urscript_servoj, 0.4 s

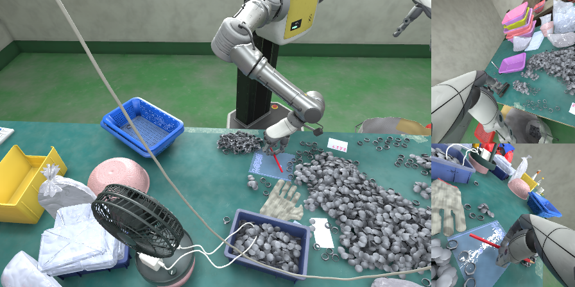R joints 71 83 -94 93 -104 92 -32, 476 -547 782, 0 0 -100, -51 -86 0, 0, tips 18 44 122, 19 59 123, 7 48 69, -11 45 61. L joints 107 30 -65 79 -107 93 -110, 621 -91 1121, 0 0 -100, -100 0 0, 104, tips 9 10 133, 25 -112 135, 6 -113 135, -11 -113 131. Torso joints 623. Camera 857 -1126 1559, -53 42 -73, 65 76 -3
servoj([1.2340, 1.4510, -1.6398, 1.6261, -1.8176, 1.6092, -0.5599]) # right
rq_move(255) # right
set_thumb([0.018, 0.044, 0.122]) # right
set_index([0.019, 0.059, 0.123]) # right
set_middle([0.007, 0.048, 0.069]) # right
set_ring([-0.011, 0.045, 0.061]) # right
servoj([1.8758, 0.5306, -1.1383, 1.3868, -1.8734, 1.6178, -1.9151]) # left
rq_move(0) # left
set_thumb([0.009, 0.010, 0.133]) # left
set_index([0.025, -0.112, 0.135]) # left
set_middle([0.006, -0.113, 0.135]) # left
set_ring([-0.011, -0.113, 0.131]) # left
set_torso([0.623])

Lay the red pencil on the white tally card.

servoj([1.3402, 1.3859, -1.6265, 1.6689, -1.7838, 1.7140, -0.5376]) # right
set_thumb([0.018, 0.052, 0.119]) # right
set_index([0.021, 0.053, 0.120]) # right
set_middle([0.007, 0.048, 0.068]) # right
set_ring([-0.011, 0.046, 0.061]) # right
servoj([1.8764, 0.5313, -1.1377, 1.3852, -1.8726, 1.6179, -1.9171]) # left
set_torso([0.622])
